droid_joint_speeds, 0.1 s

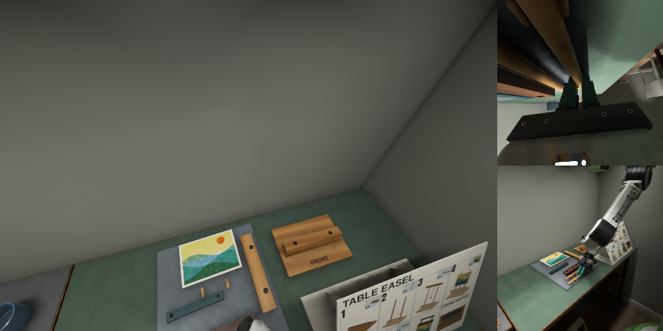R joints -111 57 138 111 -8 -99 -138, 433 280 28, -22 64 -73, -95 -32 0, 13. Torso joints 600. Base. Camera 522 196 721, 68 0 -73, 1 -100 0

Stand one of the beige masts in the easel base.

[-0.04, 0.15, -0.10, 0.31, -0.11, -0.19, 0.05, 0.92, -0.001, 0.000, 0.000, 0.00]
